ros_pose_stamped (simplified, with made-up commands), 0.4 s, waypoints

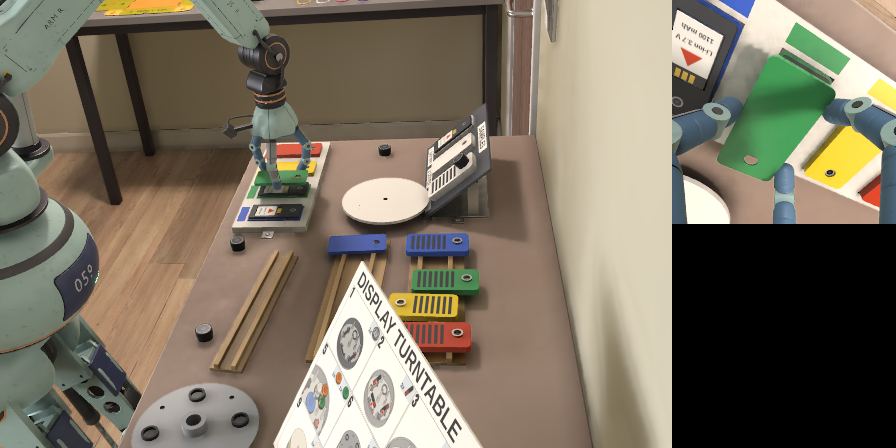R 364 352 56, 0 -1 -100, -1 100 -1, 67, tips 0 -43 147, 35 21 146, -35 21 147. Base. Camera 729 -1027 803, -16 83 -53, 99 13 -10
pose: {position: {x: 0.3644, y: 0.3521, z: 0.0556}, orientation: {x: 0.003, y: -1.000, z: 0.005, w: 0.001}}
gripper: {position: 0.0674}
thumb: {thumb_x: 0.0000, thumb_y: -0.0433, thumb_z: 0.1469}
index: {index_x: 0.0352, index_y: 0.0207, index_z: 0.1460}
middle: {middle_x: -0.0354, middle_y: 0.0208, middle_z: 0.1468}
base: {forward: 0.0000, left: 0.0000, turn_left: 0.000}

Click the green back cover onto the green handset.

pose: {position: {x: 0.3613, y: 0.3597, z: 0.0516}, orientation: {x: 0.003, y: -1.000, z: 0.002, w: 0.001}}
gripper: {position: 0.0530}
thumb: {thumb_x: 0.0000, thumb_y: -0.0381, thumb_z: 0.1463}
index: {index_x: 0.0323, index_y: 0.0180, index_z: 0.1458}
middle: {middle_x: -0.0334, middle_y: 0.0172, middle_z: 0.1463}
base: {forward: -0.0005, left: 0.0007, turn_left: 0.000}
